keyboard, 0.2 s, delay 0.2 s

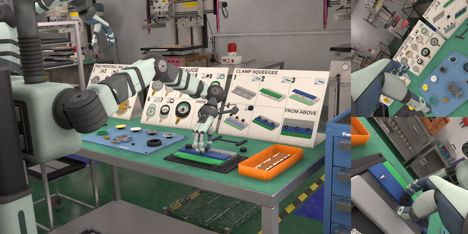R 77 451 1362, 0 100 0, -61 0 -79, 33, tips 13 16 105, 20 61 106, 6 62 106, -9 34 52. L -288 80 1608, 0 100 0, -64 0 -77, 81, tips 13 10 103, 18 -89 104, 3 -89 105, -11 -90 102. Base. Camera 1298, -1 24 97, 100 6 0

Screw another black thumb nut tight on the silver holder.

R> a1 q25 z3 middle -1 0 0
